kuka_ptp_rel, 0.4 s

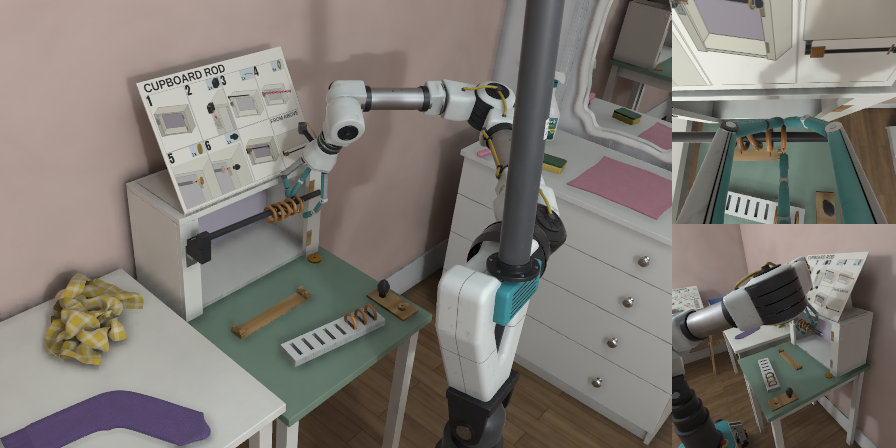R joints 123 49 -106 101 -97 72 0, 661 -189 261, 50 0 -87, -51 -81 -29, 37, tips 0 -7 199, 5 4 200, -53 30 200. Torso joints 265. Base. Camera -282 939 1133, 49 -68 -54, -79 -61 7

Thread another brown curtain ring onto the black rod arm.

PTP_REL {A1 3.13, A2 0.99, A3 2.31, A4 1.19, A5 6.91, A6 6.77, A7 -0.08}
GRIP(36.5)
